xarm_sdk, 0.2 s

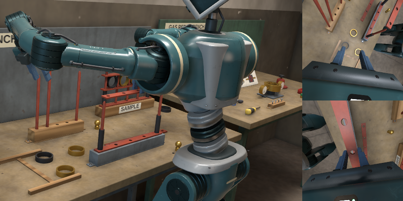R 335 -24 268, 0 -1 -100, 100 0 0, 30. L 457 339 324, -2 -46 -89, -96 -24 14, 44. Base. Camera -726 1133 700, 62 -73 -29, -73 -67 12
right.set_servo_cartesian([334.9, -23.8, 268.1, 179.8, 0.5, 90.3])
right.set_gripper_position(231)
left.set_servo_cartesian([457.5, 339.0, 323.6, 170.9, -25.8, -72.1])
left.set_gripper_position(342)
base.move(0.0, 0.0, 0.0)

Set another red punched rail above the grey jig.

right.set_servo_cartesian([328.2, -5.0, 264.1, 179.9, 0.3, 90.4])
right.set_gripper_position(0)
left.set_servo_cartesian([457.1, 339.2, 323.7, 170.9, -25.8, -72.1])
base.move(-0.2, -0.1, 0.0)
